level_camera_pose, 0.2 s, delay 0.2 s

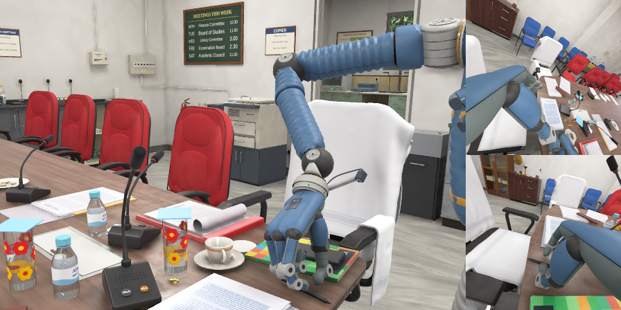R 175 468 881, 16 94 -31, -75 -9 -66, 14, tips 29 47 175, 31 102 178, 11 70 118, -18 65 105. L 351 16 595, -58 49 65, 64 -23 74, 154, tips 26 17 196, 37 -167 199, 7 -168 200, -22 -169 194. Camera 488, 0 19 98, 100 -1 0
R544617470516594469425491434014t500500500i500500500m500500500r500500500 L588504399442549565564477574154t500500500i500500500m500500500r500500500

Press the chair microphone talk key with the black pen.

R544620470517594469425491434012t500501501i500501501m500500501r500500502
